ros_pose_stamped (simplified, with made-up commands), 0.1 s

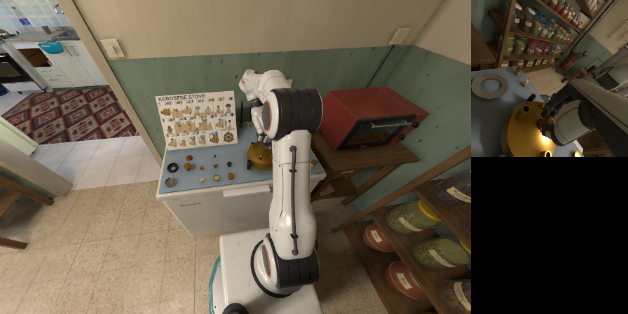R 559 -90 143, 0 0 -100, -91 -41 0, 12, tips 22 48 176, 35 80 178, 9 82 179, -15 61 79, -31 59 72. Base. Head -8 50. Camera 18 145 708, 64 -9 -77, -14 -99 0
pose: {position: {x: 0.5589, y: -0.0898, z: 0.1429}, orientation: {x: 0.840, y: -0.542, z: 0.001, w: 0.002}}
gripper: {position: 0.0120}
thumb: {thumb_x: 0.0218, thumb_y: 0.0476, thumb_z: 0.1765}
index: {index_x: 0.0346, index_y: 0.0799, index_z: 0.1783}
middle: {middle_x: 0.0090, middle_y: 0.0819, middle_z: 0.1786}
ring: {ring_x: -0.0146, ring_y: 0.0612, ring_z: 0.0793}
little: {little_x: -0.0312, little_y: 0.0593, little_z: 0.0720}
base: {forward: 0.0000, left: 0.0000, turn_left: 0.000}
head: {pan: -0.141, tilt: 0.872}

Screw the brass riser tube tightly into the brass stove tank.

pose: {position: {x: 0.5593, y: -0.0871, z: 0.1441}, orientation: {x: 0.851, y: -0.525, z: -0.002, w: -0.002}}
gripper: {position: 0.0132}
thumb: {thumb_x: 0.0218, thumb_y: 0.0461, thumb_z: 0.1765}
index: {index_x: 0.0347, index_y: 0.0810, index_z: 0.1785}
middle: {middle_x: 0.0090, middle_y: 0.0830, middle_z: 0.1787}
ring: {ring_x: -0.0150, ring_y: 0.0617, ring_z: 0.0790}
little: {little_x: -0.0303, little_y: 0.0587, little_z: 0.0728}
base: {forward: 0.0000, left: 0.0001, turn_left: 0.000}
